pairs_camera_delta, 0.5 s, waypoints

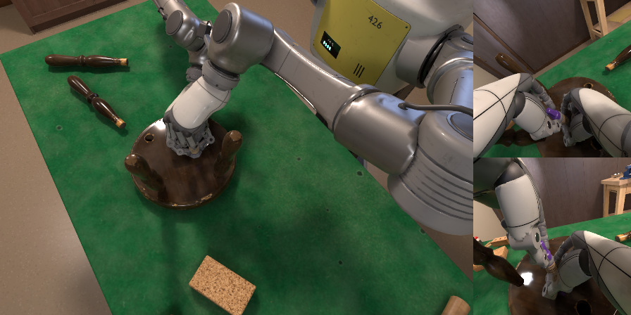R -91 -14 680, 29 93 25, -91 34 -22, 7, tips 17 35 122, 19 67 124, 7 48 68, -11 46 60. L -90 -43 632, -3 47 88, 72 -60 35, 10, tips 16 -33 134, 17 -71 135, 7 -47 74, -11 -45 66. Camera 640, 4 -47 -88

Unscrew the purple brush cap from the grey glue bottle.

R: position x=-1 y=+5 z=+7 rotation rx=+0.2 ry=+0.1 rz=+0.2 grip=-7 thumb thumb_x=+4 thumb_y=+32 thumb_z=-16 index index_x=+6 index_y=-32 index_z=-21 middle middle_x=+0 middle_y=+0 middle_z=+0 ring ring_x=+0 ring_y=+0 ring_z=+0 | L: position x=-1 y=+2 z=+1 rotation rx=-0.4 ry=+4.6 rz=+8.5 grip=+3 thumb thumb_x=-1 thumb_y=+2 thumb_z=+1 index index_x=-1 index_y=+0 index_z=+1 middle middle_x=+0 middle_y=+0 middle_z=+4 ring ring_x=+0 ring_y=+1 ring_z=+5
